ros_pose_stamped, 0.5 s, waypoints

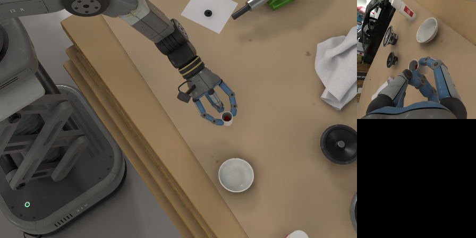R 417 -420 859, 8 -88 -46, 13 47 -88, 0, tips 0 23 80, 17 0 125, 0 -5 96, -17 0 125. Camera 55 -747 2084, 20 29 -93, 82 -58 0
pose: {position: {x: 0.4169, y: -0.4198, z: 0.8588}, orientation: {x: 0.035, y: 0.853, z: -0.516, w: 0.068}}
gripper: {position: 0.0000}
thumb: {thumb_x: 0.0000, thumb_y: 0.0233, thumb_z: 0.0802}
index: {index_x: 0.0171, index_y: 0.0000, index_z: 0.1246}
middle: {middle_x: 0.0000, middle_y: -0.0052, middle_z: 0.0962}
ring: {ring_x: -0.0173, ring_y: 0.0000, ring_z: 0.1248}

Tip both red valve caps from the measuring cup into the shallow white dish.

pose: {position: {x: 0.3817, y: -0.5212, z: 0.8597}, orientation: {x: 0.336, y: 0.786, z: -0.456, w: 0.249}}
thumb: {thumb_x: 0.0000, thumb_y: 0.0239, thumb_z: 0.0856}
index: {index_x: -0.0006, index_y: 0.0000, index_z: 0.1157}
middle: {middle_x: 0.0000, middle_y: -0.0124, middle_z: 0.0849}
ring: {ring_x: 0.0002, ring_y: 0.0000, ring_z: 0.1163}
